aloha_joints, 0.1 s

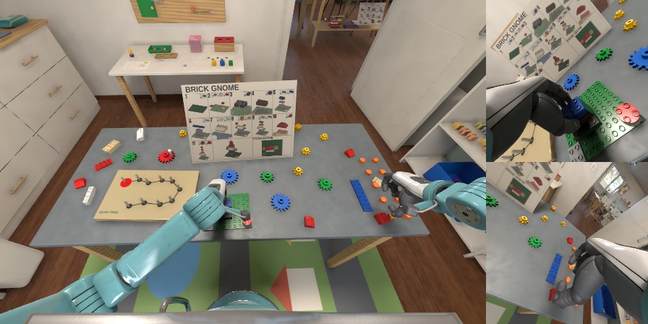R joints -19 60 11 127 35 -64 40, 389 -401 144, 0 0 -100, 99 -15 0, 25, tips 16 19 107, 16 75 107, 7 43 74. L joints 19 14 -48 112 -11 -87 53, 419 69 66, 1 -1 -100, -100 -6 -1, 31, tips 15 -23 124, 24 -69 125, 6 -69 124. Torso joints 323. Base. Head 0 52. Camera 138 0 632, 62 0 -78, 0 -100 0
[0.329, 0.243, -0.843, 1.956, -0.196, -1.511, 0.929, 0.32, 0.015, -0.023, 0.124, 0.024, -0.069, 0.125, 0.006, -0.069, 0.124, -0.329, 1.045, 0.191, 2.224, 0.619, -1.109, 0.697, 0.26, 0.016, 0.019, 0.107, 0.016, 0.075, 0.107, 0.007, 0.043, 0.074, 0.323, 0.000, 0.000, 0.000, 0.000, 0.901]

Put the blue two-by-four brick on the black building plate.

[0.345, 0.244, -0.822, 2.021, -0.173, -1.581, 0.898, 0.38, 0.015, -0.020, 0.124, 0.024, -0.072, 0.125, 0.006, -0.071, 0.124, -0.207, 0.981, 0.076, 2.173, 0.502, -1.184, 0.800, 0.27, 0.016, 0.019, 0.106, 0.017, 0.075, 0.107, 0.007, 0.043, 0.074, 0.323, 0.000, 0.000, 0.000, -0.001, 0.901]
